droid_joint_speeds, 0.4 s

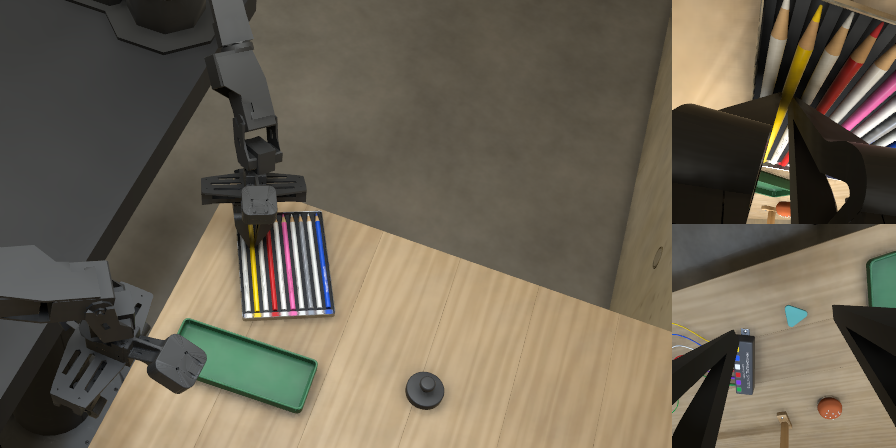R joints 36 -1 103 -1 79 38, 338 -270 192, -2 -3 -100, 3 100 -3, 66. L joints 48 28 101 12 31 -26, 377 89 19, 15 -33 -93, 90 44 -1, 6. Camera 640 -673 1212, -11 57 -81, 94 33 11

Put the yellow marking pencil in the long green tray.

[0.00, 0.00, 0.00, 0.00, 0.00, 0.00, 0.00, 0.11, 0.07, -0.48, -0.14, 0.34, 0.74, 0.96]
